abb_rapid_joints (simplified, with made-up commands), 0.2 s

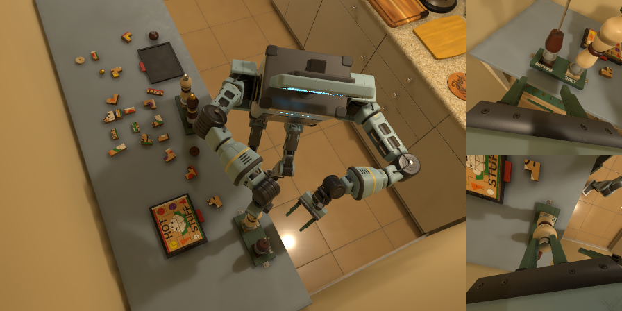R joints 146 22 -113 76 -62 87 168, 573 -146 225, 1 -1 -100, -86 51 -1, 24. L joints 113 38 -91 112 -123 46 41, 567 32 130, 53 -55 -64, -71 -70 0, 68. Torso joints 413. Base. Camera 994 -328 1514, -44 6 -90, -8 99 10
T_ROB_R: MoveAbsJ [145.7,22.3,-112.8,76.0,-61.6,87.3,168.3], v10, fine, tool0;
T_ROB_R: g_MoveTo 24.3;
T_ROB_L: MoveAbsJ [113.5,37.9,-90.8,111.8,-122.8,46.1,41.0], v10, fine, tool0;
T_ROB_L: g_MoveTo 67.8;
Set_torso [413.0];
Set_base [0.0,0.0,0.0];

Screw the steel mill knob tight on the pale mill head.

T_ROB_R: MoveAbsJ [145.7,22.1,-112.8,75.5,-61.4,87.6,168.6], v10, fine, tool0;
T_ROB_R: g_MoveTo 11.7;
T_ROB_L: MoveAbsJ [113.5,37.9,-90.8,111.8,-122.8,46.1,41.1], v10, fine, tool0;
